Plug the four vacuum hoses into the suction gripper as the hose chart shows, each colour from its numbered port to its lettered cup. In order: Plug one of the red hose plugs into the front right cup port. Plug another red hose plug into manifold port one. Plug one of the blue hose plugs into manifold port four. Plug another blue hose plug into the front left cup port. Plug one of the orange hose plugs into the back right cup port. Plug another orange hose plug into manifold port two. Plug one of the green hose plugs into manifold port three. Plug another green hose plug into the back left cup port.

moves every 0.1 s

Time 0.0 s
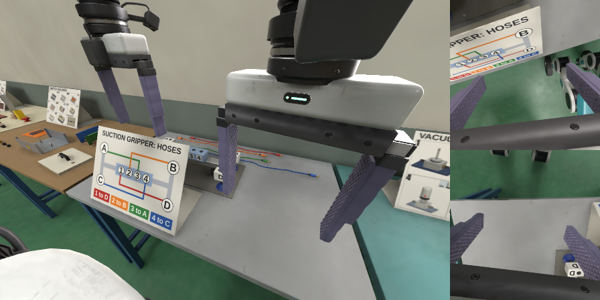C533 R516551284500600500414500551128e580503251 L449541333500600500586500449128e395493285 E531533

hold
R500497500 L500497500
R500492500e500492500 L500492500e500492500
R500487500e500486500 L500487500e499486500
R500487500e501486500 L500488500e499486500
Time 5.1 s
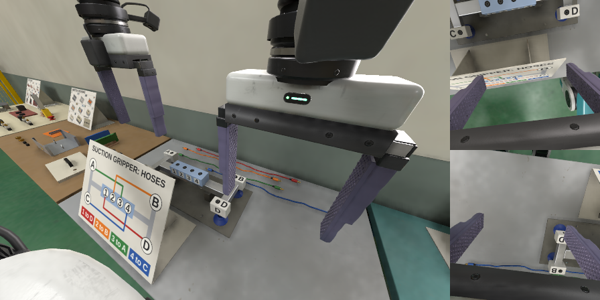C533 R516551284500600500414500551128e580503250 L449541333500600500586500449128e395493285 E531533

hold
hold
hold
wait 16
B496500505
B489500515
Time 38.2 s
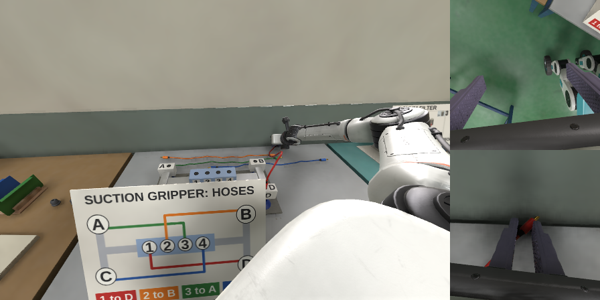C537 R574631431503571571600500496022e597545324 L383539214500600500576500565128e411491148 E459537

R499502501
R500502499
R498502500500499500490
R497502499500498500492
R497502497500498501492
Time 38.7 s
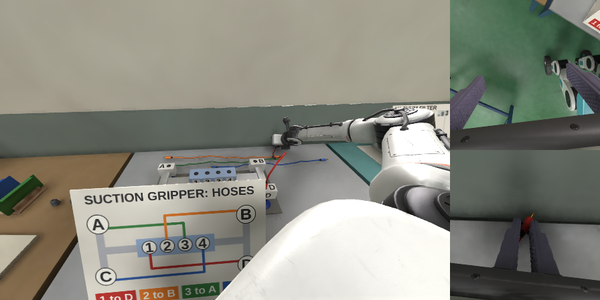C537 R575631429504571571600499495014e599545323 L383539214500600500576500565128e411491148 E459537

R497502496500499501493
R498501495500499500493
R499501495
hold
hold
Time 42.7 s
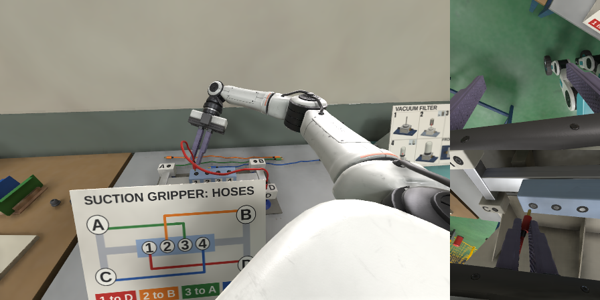C537 R473591347469570436595516472013e551543341 L383539214500600500576500565128e411491147 E459537

hold
hold
R500501500
R501503498499500499500
R502506496498500498500
R501506497
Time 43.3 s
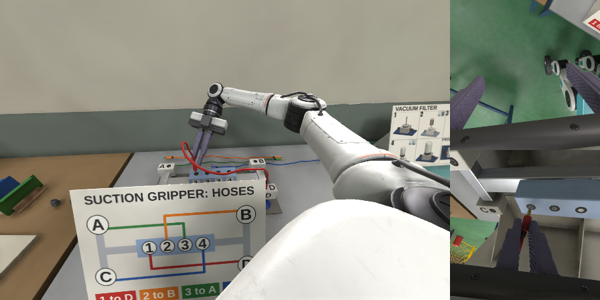C537 R473593346470570435595514472013e551544341 L383539214500600500576500565128e411491147 E459537

R500506499
R500506500
R500506500
R500505500
hold
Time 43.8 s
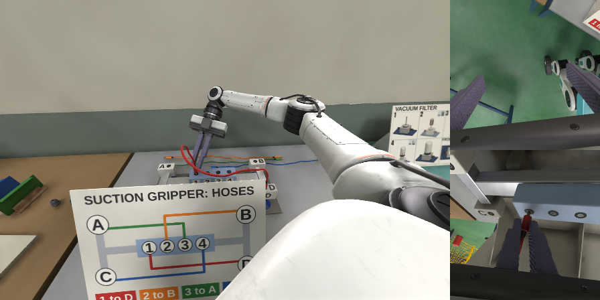C537 R473595346470570435595514472013e550545341 L383539214500600500576500565128e411491147 E459537

hold
hold
hold
R500502500
R500506500
R500510500
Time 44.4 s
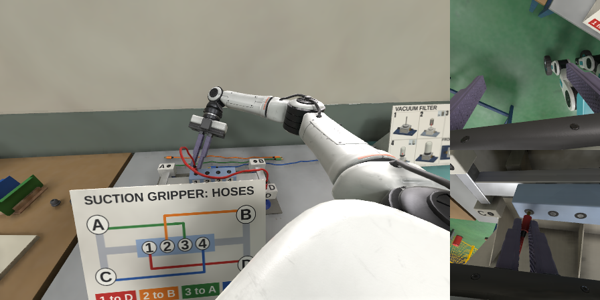C537 R473596346470570435595514472013e550545341 L383539214500600500576500565128e411491148 E459537

R500511500
R500513500
R500513500
R499512500
hold
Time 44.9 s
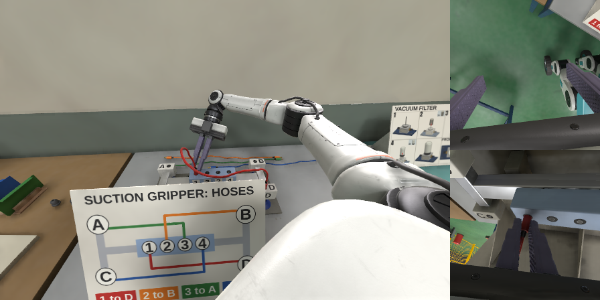C537 R473598346470569434595514472013e550547342 L383539214500600500576500565128e411492148 E459537

R500509500
R500506500
R500502500
R499501500
R499500500
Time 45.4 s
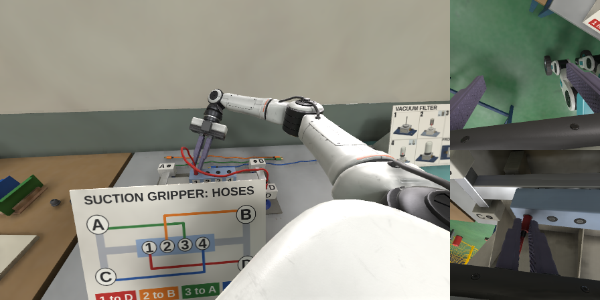C537 R473597346470570435595514472013e550546341 L383539214500600500576500565128e411491147 E459537

hold
hold
R500499500500500500514
R500499500500500500511
hold
hold
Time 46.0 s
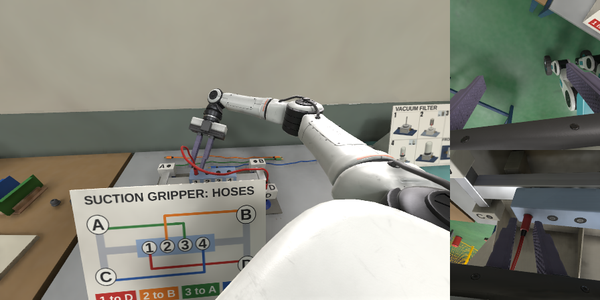C537 R473597346471570435595513472024e550546341 L383539214500600500576500565128e411491147 E459537

R500500500
hold
hold
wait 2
R504490508
R509478517500501501500
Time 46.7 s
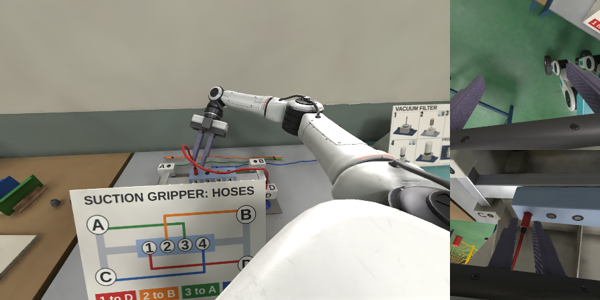C537 R475594349470570435595514471024e550546341 L383539214500600500576500565128e411491147 E459537

R511465520501502502500e502483500 Le500500500
R513456518502504503505e508479501
R513450514503505504500e517480498
R512448509503505505530e519481497
R512448504502505505500e520482496
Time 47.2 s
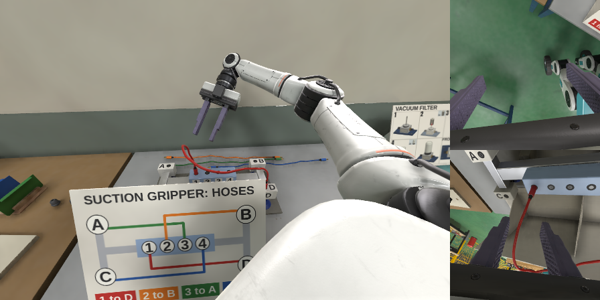C537 R482568356460570441591522464054e556535341 L383539214500600500576500565128e411491147 E459537

R511448501502505504521
R511447499502504503500
R510450496501503502500
R508460495
R506471496500500501500
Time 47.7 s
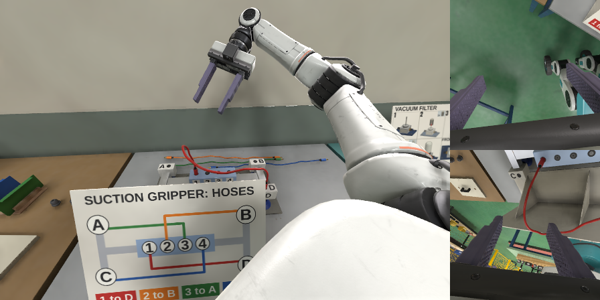C537 R487542355453570446587527460070e562527339 L383539214500600500576500565128e411491148 E459537

R503485497
hold
R500500500
hold
hold
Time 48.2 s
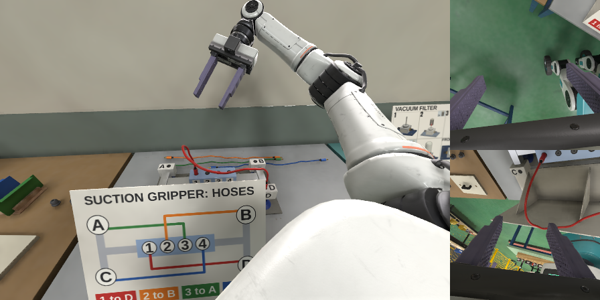C537 R488540354453569446587528460070e562525338 L383539214500600500576500565128e411491147 E459537

B497500494
B493500482
R501500500 B489500469
R502500500e503497498 B485501457
R502500500500501500500 L501500501 B481501447
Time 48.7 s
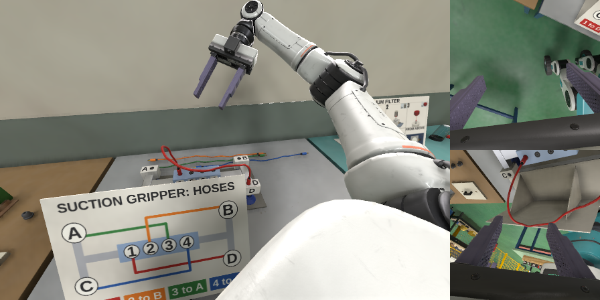C538 R488540354453569446587528460070e559525340 L383539214500600500576500565128e412491146 E459537

B478501439
L501499500 B476501433
R501500500 B475502428
L500500500 B474502426
B475502427
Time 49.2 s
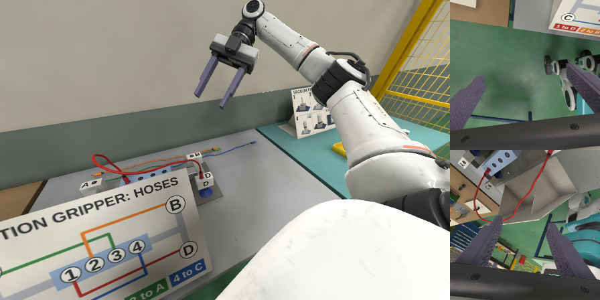C537 R488540355452569446587528459070e558524340 L383539215500600500576500565128e412491146 E459537

L500500500 B476502430
B477501435
B479501442
B483501451
R499500500 B487501462
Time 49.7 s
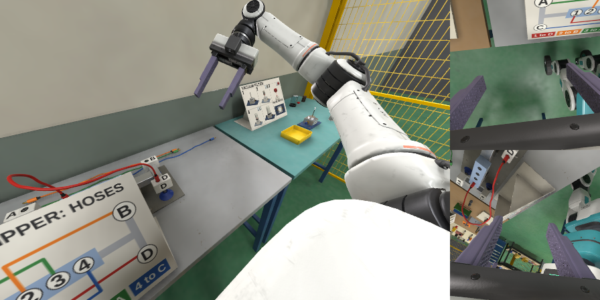C537 R488540355452569446587528459070e560525339 L383539215500600500576500565128e412491147 E459537

L498501499 B491500474
R498500500 B495500486
R498500500 L500500499 B502500496
B514500502
B528500503
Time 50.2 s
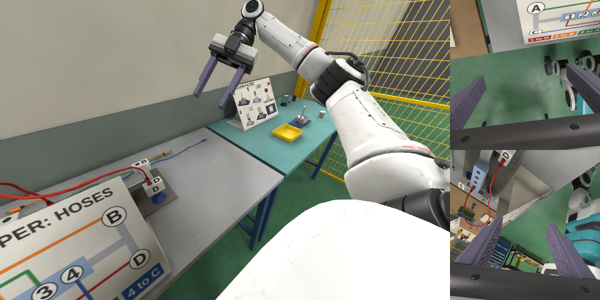C537 R487539355452569446587528459070e563525337 L383539214500600500576500565128e412492147 E459537

B540500503
B550500503
L499501501 B556500503
B558500503
B556500504
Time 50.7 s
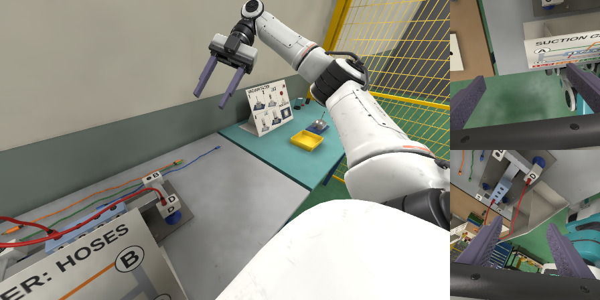C537 R487540355453569446587527459070e565524335 L383539214500600500576500565128e414491145 E459537

B550500504
B541500503
B530500502
B517500501
hold
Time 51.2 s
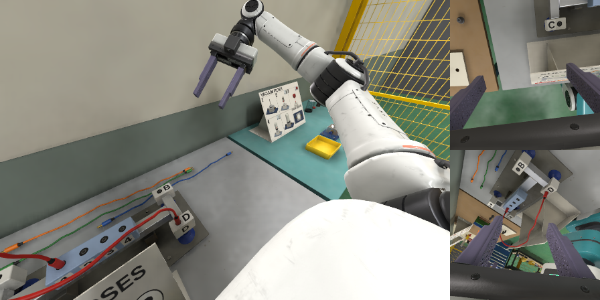C538 R488540354453569446587527459070e563524337 L383539214500600500576500565128e412491147 E459537

hold
hold
hold
R499501501
hold
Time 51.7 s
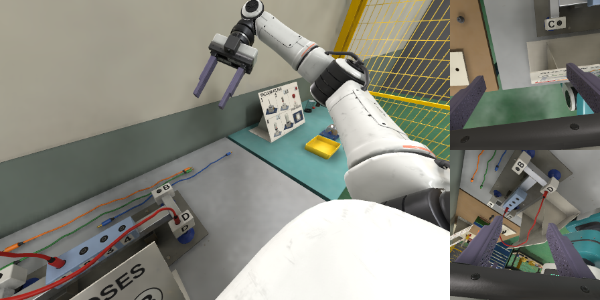C537 R487540354453569446587528459070e562524338 L383539214500600500576500565128e412491147 E459537

hold
hold
hold
E507501
E529504
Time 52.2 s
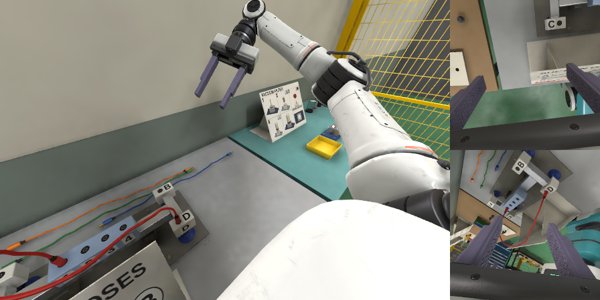C538 R490540355452569447586528458070e564524337 L383539216500600500577500564128e410491149 E460537

E561508
E592512
E613515
E618516
E605514
